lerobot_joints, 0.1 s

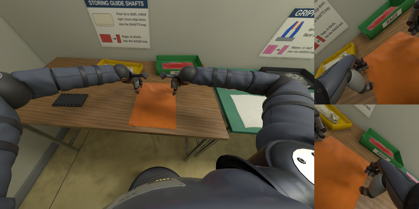R joints 79 57 -87 116 45 -75 82, 550 -239 902, 3 6 -100, 96 -27 1, 44, tips 15 17 124, 21 77 125, 4 76 125, -13 77 122, -27 79 110. L joints 96 15 -110 83 66 -45 61, 621 -36 898, -2 -7 -100, -92 39 -1, 44, tips 15 -17 124, 21 -76 126, 4 -76 125, -13 -76 122, -28 -78 110. Torso joints 656. Base. Head -15 52. Camera 123 -20 1360, 59 -16 -79, -26 -97 0
{"right_j1.pos": 78.6, "right_j2.pos": 57.2, "right_j3.pos": -87.4, "right_j4.pos": 115.7, "right_j5.pos": 45.0, "right_j6.pos": -74.6, "right_j7.pos": 82.1, "right_grip.pos": 46, "right_thumb_x.pos": 14.8, "right_thumb_y.pos": 17.3, "right_thumb_z.pos": 124.3, "right_index_x.pos": 21.0, "right_index_y.pos": 76.7, "right_index_z.pos": 125.0, "right_middle_x.pos": 3.8, "right_middle_y.pos": 76.1, "right_middle_z.pos": 125.4, "right_ring_x.pos": -12.8, "right_ring_y.pos": 77.1, "right_ring_z.pos": 121.6, "right_little_x.pos": -27.5, "right_little_y.pos": 79.2, "right_little_z.pos": 109.6, "left_j1.pos": 95.6, "left_j2.pos": 15.3, "left_j3.pos": -109.9, "left_j4.pos": 83.0, "left_j5.pos": 66.3, "left_j6.pos": -45.4, "left_j7.pos": 61.3, "left_grip.pos": 46, "left_thumb_x.pos": 15.0, "left_thumb_y.pos": -17.5, "left_thumb_z.pos": 124.2, "left_index_x.pos": 21.0, "left_index_y.pos": -76.0, "left_index_z.pos": 125.5, "left_middle_x.pos": 3.6, "left_middle_y.pos": -76.3, "left_middle_z.pos": 125.4, "left_ring_x.pos": -12.7, "left_ring_y.pos": -76.5, "left_ring_z.pos": 121.9, "left_little_x.pos": -27.6, "left_little_y.pos": -78.2, "left_little_z.pos": 109.6, "t1.pos": 655.7, "forward.pos": 0.0, "left.pos": 0.0, "turn_left.pos": 0.0, "pan.pos": -15.1, "tilt.pos": 52.0}

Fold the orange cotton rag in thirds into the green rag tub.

{"right_j1.pos": 75.1, "right_j2.pos": 56.7, "right_j3.pos": -88.9, "right_j4.pos": 114.5, "right_j5.pos": 40.4, "right_j6.pos": -71.5, "right_j7.pos": 83.7, "right_grip.pos": 46, "right_thumb_x.pos": 15.0, "right_thumb_y.pos": 17.7, "right_thumb_z.pos": 124.3, "right_index_x.pos": 20.9, "right_index_y.pos": 76.8, "right_index_z.pos": 125.0, "right_middle_x.pos": 3.8, "right_middle_y.pos": 76.1, "right_middle_z.pos": 125.4, "right_ring_x.pos": -12.8, "right_ring_y.pos": 77.3, "right_ring_z.pos": 121.6, "right_little_x.pos": -27.6, "right_little_y.pos": 79.3, "right_little_z.pos": 109.6, "left_j1.pos": 93.4, "left_j2.pos": 14.6, "left_j3.pos": -111.7, "left_j4.pos": 82.3, "left_j5.pos": 62.5, "left_j6.pos": -43.4, "left_j7.pos": 64.4, "left_grip.pos": 45, "left_thumb_x.pos": 15.1, "left_thumb_y.pos": -17.5, "left_thumb_z.pos": 124.2, "left_index_x.pos": 21.0, "left_index_y.pos": -76.1, "left_index_z.pos": 125.5, "left_middle_x.pos": 3.7, "left_middle_y.pos": -76.4, "left_middle_z.pos": 125.3, "left_ring_x.pos": -12.7, "left_ring_y.pos": -76.2, "left_ring_z.pos": 121.9, "left_little_x.pos": -27.5, "left_little_y.pos": -77.6, "left_little_z.pos": 109.6, "t1.pos": 656.0, "forward.pos": -0.1, "left.pos": 0.0, "turn_left.pos": 0.0, "pan.pos": -15.0, "tilt.pos": 51.9}
